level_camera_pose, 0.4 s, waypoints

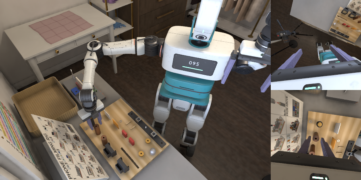R -234 938 573, 0 100 0, 77 0 64, 45. L 398 516 490, 0 100 0, -95 0 32, 128. Base. Camera 1052, -1 75 67, 100 1 0
R441734393500600500577500564045 L599629372500600500405500532128 B500500500

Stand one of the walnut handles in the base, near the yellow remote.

R441742393500600500577500564045
